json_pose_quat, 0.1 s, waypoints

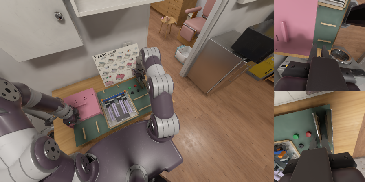R 527 -331 90, -1 0 -100, -1 -100 0, 18. L 351 212 179, 0 0 -100, -100 1 0, 18. Base. Camera 5 -32 830, 48 -25 -84, -45 -89 0
{"right": {"position": [0.527, -0.331, 0.090], "rotation": [0.002, 1.000, -0.007, -0.004], "gripper": 0.018}, "left": {"position": [0.351, 0.212, 0.179], "rotation": [0.000, 0.702, -0.712, -0.001], "gripper": 0.018}, "base": [0.000, 0.000, 0.000]}

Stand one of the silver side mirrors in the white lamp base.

{"right": {"position": [0.527, -0.332, 0.091], "rotation": [-0.002, 1.000, -0.001, -0.007], "gripper": 0.000}, "left": {"position": [0.351, 0.212, 0.178], "rotation": [-0.001, 0.707, -0.707, -0.001]}}
